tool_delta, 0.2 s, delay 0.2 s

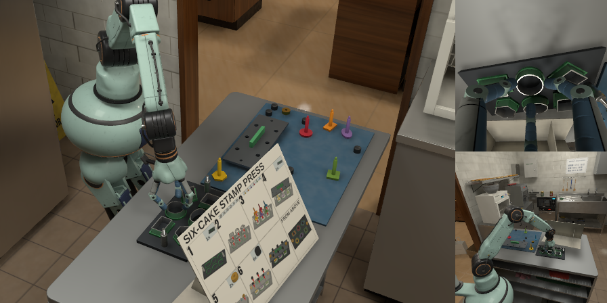R -123 1155 1272, 13 99 -8, 91 -9 41, 52, tips 0 -35 146, 29 16 146, -30 16 146. Base. Camera 1211, 1 61 79, 100 -2 0

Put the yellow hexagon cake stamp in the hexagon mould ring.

R528563458503504500502t500500500i501501500m499501500
